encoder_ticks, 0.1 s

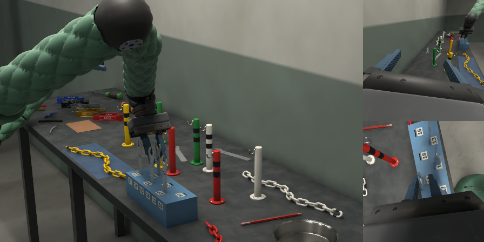R joints -13 121 1 135 -88 88 160, 470 -519 118, -19 -47 -86, -93 36 1, 26. L joints 50 18 -16 86 106 -78 115, 897 91 254, 3 -100 -7, -96 -1 -29, 110. Torso joints 514. Camera -684 -1595 698, 73 62 -29, 64 -76 -2
1898,3423,2064,3589,1048,3051,3873,26,2621,2257,1870,3022,3252,1162,3354,110,514

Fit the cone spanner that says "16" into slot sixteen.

1901,3422,2062,3589,1049,3052,3871,0,2621,2257,1870,3022,3252,1162,3354,110,514
